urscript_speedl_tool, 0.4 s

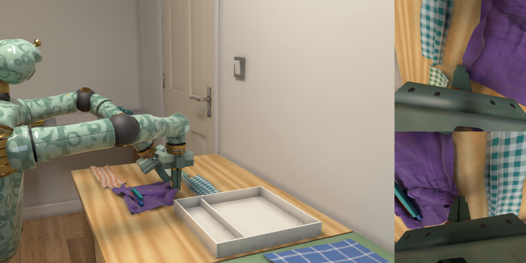R -75 486 1356, -1 100 -1, 92 1 39, 2. L -120 502 1480, 46 87 19, -80 49 -34, 0. Base. Camera 521, 0 21 98, 100 1 0

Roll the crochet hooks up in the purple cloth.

speedl(in_tool([0.000, 0.000, 0.000, 0.00, 0.00, 0.00]), a=5) # right
rq_move(247) # right
speedl(in_tool([0.000, 0.012, -0.028, -0.16, -0.01, 0.00]), a=5) # left
rq_move(252) # left
set_base([0.000, 0.000, 0.000])
